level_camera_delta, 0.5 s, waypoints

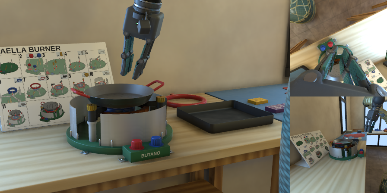R -30 164 970, -22 96 18, -94 -26 24, 18. Base. Camera 406, 0 24 97, 100 0 0

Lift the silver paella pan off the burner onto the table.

R519499585508580528500 B500500500
